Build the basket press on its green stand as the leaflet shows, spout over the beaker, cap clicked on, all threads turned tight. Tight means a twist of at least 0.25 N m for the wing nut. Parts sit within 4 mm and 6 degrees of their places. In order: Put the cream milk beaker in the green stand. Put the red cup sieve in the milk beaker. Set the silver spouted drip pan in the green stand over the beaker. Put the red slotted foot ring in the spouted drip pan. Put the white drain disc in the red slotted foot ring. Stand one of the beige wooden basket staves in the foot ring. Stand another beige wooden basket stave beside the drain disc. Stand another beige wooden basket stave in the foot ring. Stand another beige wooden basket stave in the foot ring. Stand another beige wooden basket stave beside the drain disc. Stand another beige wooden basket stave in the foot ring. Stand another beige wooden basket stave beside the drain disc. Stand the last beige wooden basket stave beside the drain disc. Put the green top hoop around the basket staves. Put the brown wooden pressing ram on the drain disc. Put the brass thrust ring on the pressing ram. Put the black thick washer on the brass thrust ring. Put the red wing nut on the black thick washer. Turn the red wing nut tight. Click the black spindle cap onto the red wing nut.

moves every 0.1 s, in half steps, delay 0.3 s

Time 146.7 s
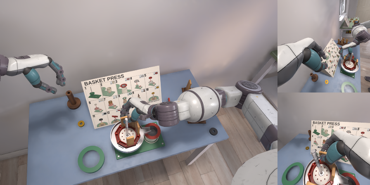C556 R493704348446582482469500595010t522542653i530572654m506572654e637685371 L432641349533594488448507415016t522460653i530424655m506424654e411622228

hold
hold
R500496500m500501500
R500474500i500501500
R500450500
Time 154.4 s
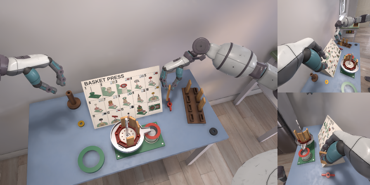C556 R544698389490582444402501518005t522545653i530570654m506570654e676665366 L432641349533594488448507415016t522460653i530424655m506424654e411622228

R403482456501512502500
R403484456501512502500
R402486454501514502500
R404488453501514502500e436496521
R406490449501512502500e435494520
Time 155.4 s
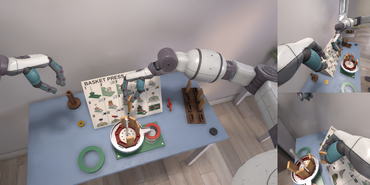C556 R494690364479582447408501539005t522545653i530570654m506570654e643664378 L432641349533594488448507415016t522460653i530424655m506424654e411622228

R468522429501508502500e470516500
R489522440501506502500
R503520458
hold
R502502496
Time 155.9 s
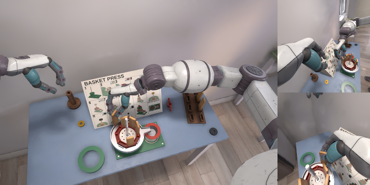C556 R481694346474582450411500546005t522545653i530570654m506570654e632667378 L432642349533594488448507415016t522460653i530424655m506424654e411622228

hold
Rt501515495i500491497m500493497
R503500498
R509500496
R512502493503498500500
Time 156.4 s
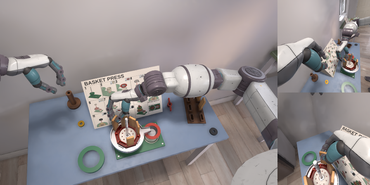C556 R481695343473582450412500547005t522545653i530570654m506570654e632668378 L432641349533594488448507415016t522460653i530424655m506424654e411622228

R512504496
R509506496503500500500
R506506498503500500500
R503508498
R502512499
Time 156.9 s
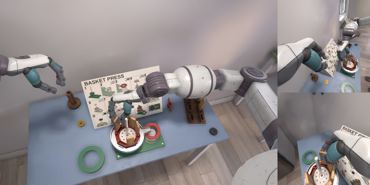C556 R484696342474583451411499546005t522545653i530570654m506570654e635668378 L432641349533594488448507415016t522460653i530424655m506424654e411622228

R500516500
R500518500
R500522500
R500526500
R500522500
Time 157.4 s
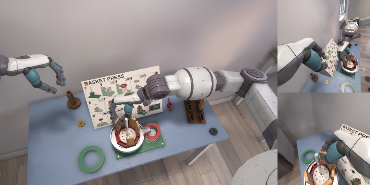C556 R484700342474584452411498546005t522545653i530570654m506570654e635670377 L432641349533594488448507415016t522460653i530424655m506424654e411622228

hold
hold
R500502500
hold
hold
Rt500511497i499493498m500495498
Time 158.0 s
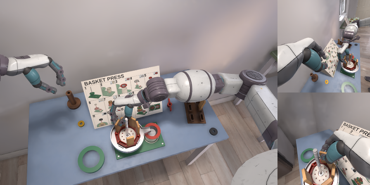C556 R484703342473583452411498546005t522545653i530571654m505570654e636672376 L432641349533594488448507415016t522460653i530424655m506424654e411622228

Rt500504499i500498499m500498499
Rt500499500i500501500m500501500
hold
Rt500499500i500501500m500501500
Ri500501500m500501500
Rt500497500i500503500m500503500
Rt500496500i500504500m500504500
Rt500497500i500503500
Ri500502500m500503500
hold
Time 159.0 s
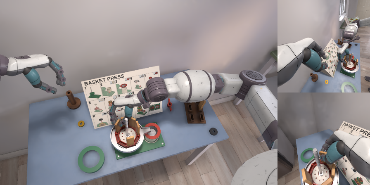C556 R484704342474583452411498546013t521541653i530574654m506574654e636672376 L432641349533594488448507415016t522460653i530424655m506424654e411622228

hold
R499496498t500499500
R499476498e498480507
R500452500
R501440502
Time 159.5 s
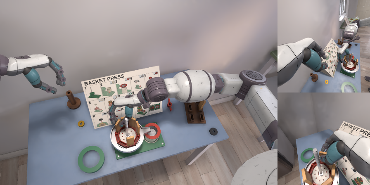C556 R484704342474583452411498546017t521540653i530576654m506577654e636672376 L432641349533594488448507415016t522460653i530424655m506424654e411622228

R504446502i499501500
R518458514500498500500
R536472528
R560482542500496500500
R582488551500492500500e584480488
